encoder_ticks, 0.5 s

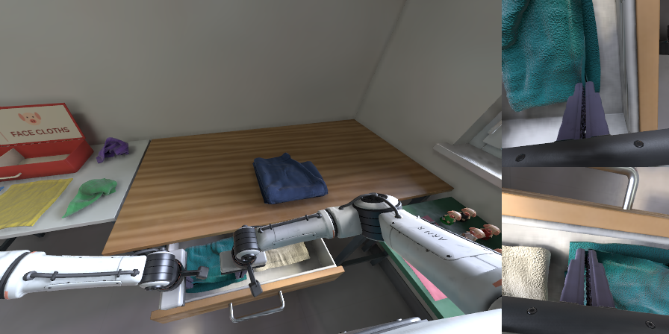R joints 55 20 -99 99 51 -70 -94, 340 -17 704, 4 10 -99, 0 99 10, 4. L joints 71 36 -121 111 47 -60 3, 346 154 705, 13 0 -99, -99 1 -13, 3. Torso joints 393. Base. Head -12 42. Camera 152 -17 1369, 73 -15 -67, -21 -98 0
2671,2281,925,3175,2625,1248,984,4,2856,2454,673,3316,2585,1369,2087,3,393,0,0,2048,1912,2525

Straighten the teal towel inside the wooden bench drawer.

2670,2277,928,3159,2644,1251,969,0,2857,2447,675,3300,2613,1375,2067,0,393,0,0,2048,1914,2524
